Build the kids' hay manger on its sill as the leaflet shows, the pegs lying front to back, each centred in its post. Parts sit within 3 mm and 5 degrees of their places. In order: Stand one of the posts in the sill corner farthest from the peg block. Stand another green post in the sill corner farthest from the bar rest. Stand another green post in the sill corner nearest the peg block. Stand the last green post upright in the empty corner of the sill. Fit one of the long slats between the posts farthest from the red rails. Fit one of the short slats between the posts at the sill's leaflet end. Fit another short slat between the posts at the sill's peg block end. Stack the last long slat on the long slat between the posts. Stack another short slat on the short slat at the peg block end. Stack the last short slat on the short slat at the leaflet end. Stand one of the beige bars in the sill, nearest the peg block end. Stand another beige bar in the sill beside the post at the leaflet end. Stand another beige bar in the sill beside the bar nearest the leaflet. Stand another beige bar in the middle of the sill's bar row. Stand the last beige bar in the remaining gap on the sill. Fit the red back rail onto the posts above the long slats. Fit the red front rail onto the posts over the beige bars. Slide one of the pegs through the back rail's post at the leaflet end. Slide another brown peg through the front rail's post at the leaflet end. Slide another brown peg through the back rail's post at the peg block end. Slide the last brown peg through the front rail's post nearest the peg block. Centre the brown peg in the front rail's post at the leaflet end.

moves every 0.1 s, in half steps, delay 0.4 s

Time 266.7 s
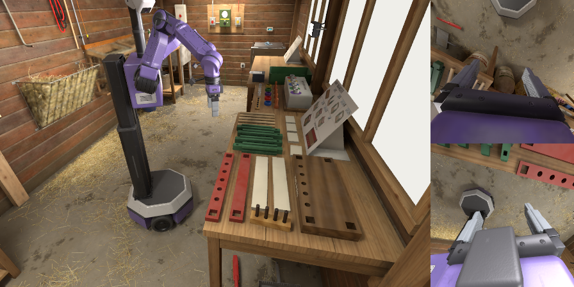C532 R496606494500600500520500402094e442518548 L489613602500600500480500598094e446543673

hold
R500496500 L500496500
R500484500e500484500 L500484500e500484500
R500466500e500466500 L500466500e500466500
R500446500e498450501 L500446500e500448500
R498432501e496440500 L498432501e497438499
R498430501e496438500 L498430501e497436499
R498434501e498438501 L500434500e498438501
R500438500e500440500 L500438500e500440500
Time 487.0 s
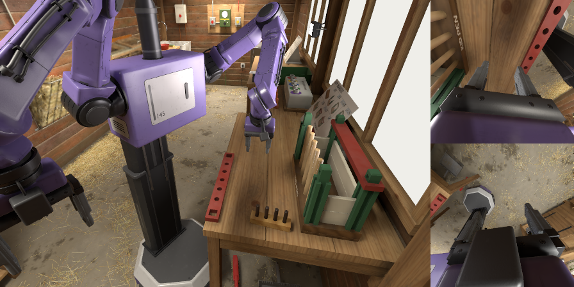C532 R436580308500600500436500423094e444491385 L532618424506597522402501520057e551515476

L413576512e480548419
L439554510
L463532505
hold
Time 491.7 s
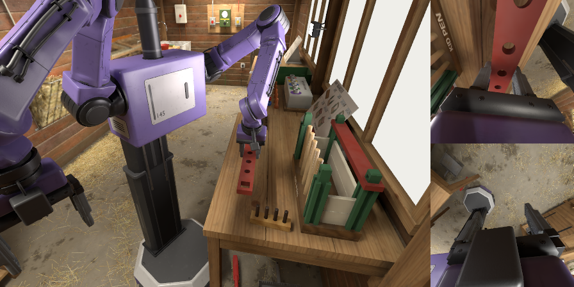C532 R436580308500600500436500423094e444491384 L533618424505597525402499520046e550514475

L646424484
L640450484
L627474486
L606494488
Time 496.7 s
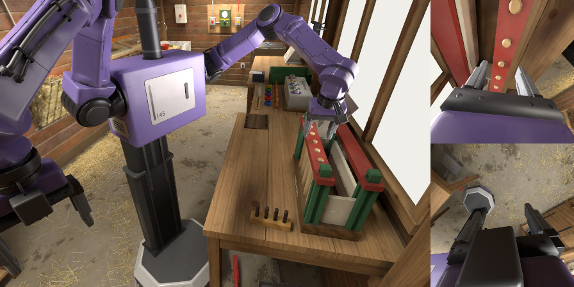C532 R436580308500600500436500423094e444491384 L581592413504598522402499521061e550514478

L392564443420516533500
L400570441418514532500
L409574442415512531500
L417578445414510529500
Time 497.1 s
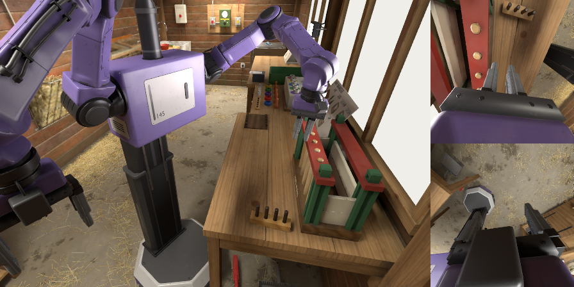C532 R436579308500600500436500423094e444491384 L564596408489599490405492530022e556520494

L426580447416508528500
L439582450417506525500
L453582457425500524500
L469578465435496522500
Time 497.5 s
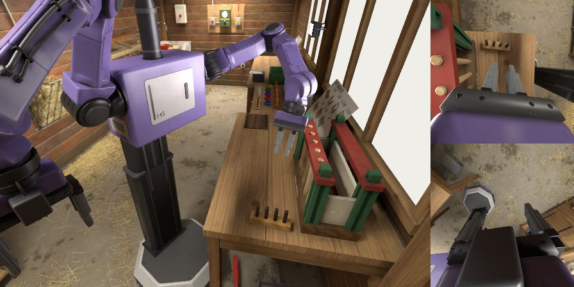C532 R436580308500600500436500423094e444491384 L548606399471584453409492541022e561538505

L484570474448494521500
L495560483459494516500
L498544490473494512500
L500526496484496507500
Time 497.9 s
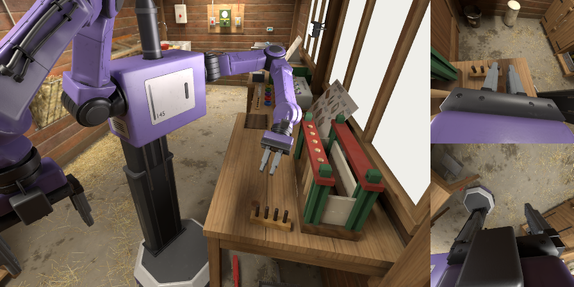C532 R436580308500600500436500423094e444491384 L539617392459557429412497548022e563555509

hold
hold
L500502500
hold
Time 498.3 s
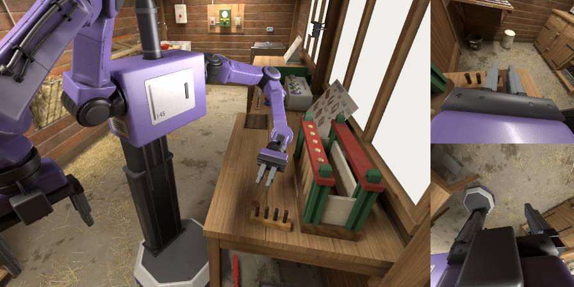C532 R436580308500600500436500423094e444491384 L537626388457534417411500546022e559576512

L500502500
L495518493e494520496
L488538483e489540485
L482556475500498500500e483556477
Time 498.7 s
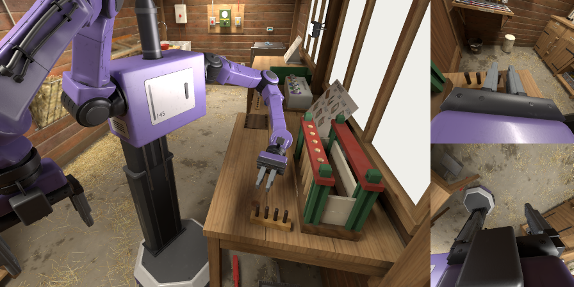C532 R436580308500600500436500423094e444491384 L537627388457531415411500545022e558579512

L483566470e481562471
L484560474e482554473
L489550479
L492534486
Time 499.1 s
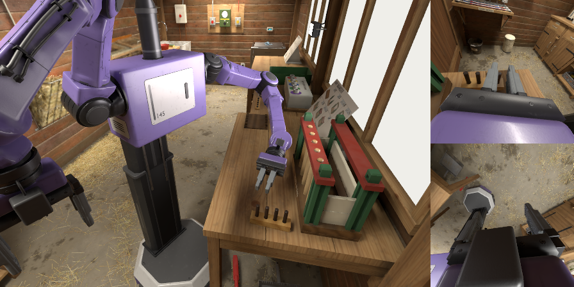C532 R436580308500600500436500423094e444491384 L536630387457531415411500545022e557583511

L496522491
L496512495
L498508496500500500478
hold
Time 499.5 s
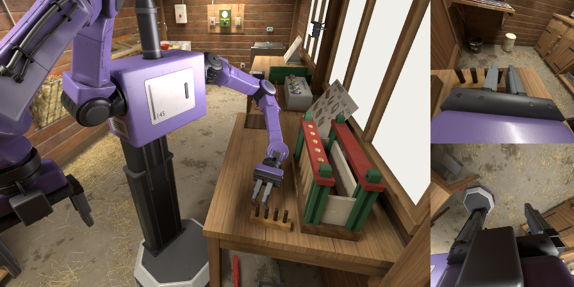C532 R436580308500600500436500423094e444491384 L534638383457531415411500545022e555590507

hold
hold
L498500501
L500494500
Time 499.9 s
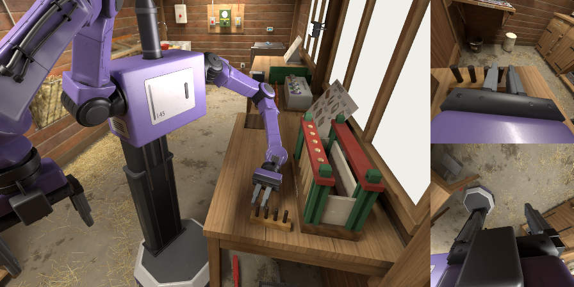C532 R436580308500600500436500423094e444491384 L533641382458531415410500544020e554592506

L500484500
L500470500
L500460500
L502450499
L502442499
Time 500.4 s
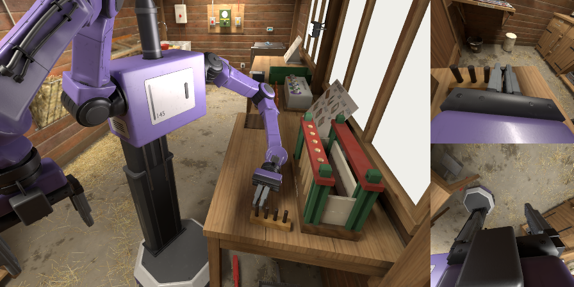C532 R436580308500600500436500423094e444491384 L533641382458531415410500545011e554591506

L502452499
hold
L500486500
hold
